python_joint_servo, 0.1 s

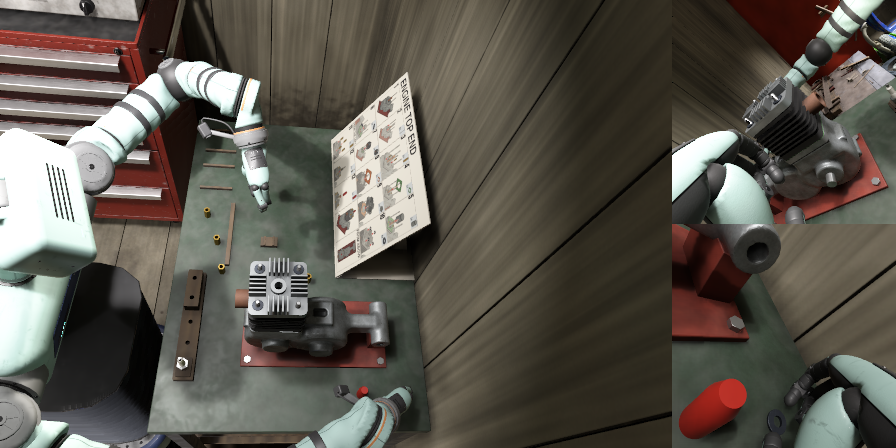R joints 87 40 -54 53 90 -62 15, 761 -150 778, 3 2 -100, 86 50 3, 17, tips 14 19 90, 14 60 92, 6 36 62. L joints 65 81 -11 119 139 -84 13, 472 189 1004, 8 -20 -98, -37 90 -21, 15, tips 14 -20 90, 14 -58 91, 6 -36 62. Torso joints 109. Base. Camera 512 -331 1797, 12 51 -85, 99 -2 13
right.servo_j([1.522, 0.699, -0.934, 0.933, 1.576, -1.081, 0.255])
right.gripper.move(0.017)
right.move_thumb(0.014, 0.019, 0.090)
right.move_index(0.014, 0.060, 0.092)
right.move_middle(0.006, 0.036, 0.062)
left.servo_j([1.137, 1.416, -0.192, 2.071, 2.419, -1.473, 0.235])
left.gripper.move(0.015)
left.move_thumb(0.014, -0.020, 0.090)
left.move_index(0.014, -0.058, 0.091)
left.move_middle(0.006, -0.036, 0.062)
torso.move(0.109)
base.move(0.000, 0.000, 0.000)

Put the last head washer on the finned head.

right.servo_j([1.520, 0.699, -0.934, 0.933, 1.574, -1.079, 0.254])
right.gripper.move(0.013)
right.move_thumb(0.014, 0.022, 0.090)
right.move_index(0.014, 0.056, 0.091)
right.move_middle(0.006, 0.037, 0.062)
left.servo_j([1.138, 1.415, -0.193, 2.071, 2.419, -1.473, 0.235])
left.move_middle(0.006, -0.037, 0.062)
